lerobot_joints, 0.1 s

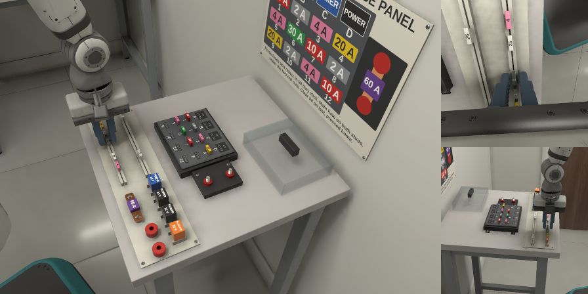R joints 6 26 137 0 17 104, 410 -35 29, 0 0 -100, -95 33 0, 15. Torso joints 485. Camera 153 -598 626, 51 46 -73, 70 -71 5
{"j1.pos": 5.7, "j2.pos": 25.6, "j3.pos": 137.3, "j4.pos": -0.2, "j5.pos": 17.0, "j6.pos": 103.6, "grip.pos": 14, "t1.pos": 485.0}

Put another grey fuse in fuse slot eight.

{"j1.pos": 5.6, "j2.pos": 26.2, "j3.pos": 137.3, "j4.pos": -0.2, "j5.pos": 16.4, "j6.pos": 103.6, "grip.pos": 0, "t1.pos": 485.0}
